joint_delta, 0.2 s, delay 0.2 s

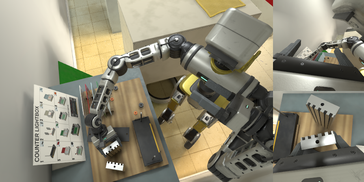R joints 78 35 -88 62 -66 61 -62, 586 -152 950, 12 55 -82, 98 -21 0, 82. L joints 74 2 0 119 92 -92 160, 298 18 1430, 0 -100 -6, -84 3 -53, 110. Torso joints 469. Base. Camera 576 43 1845, -31 -34 -89, -69 72 -3

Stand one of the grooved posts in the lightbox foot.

R538511481521516511519490 L500500500500500500501500 B500500500
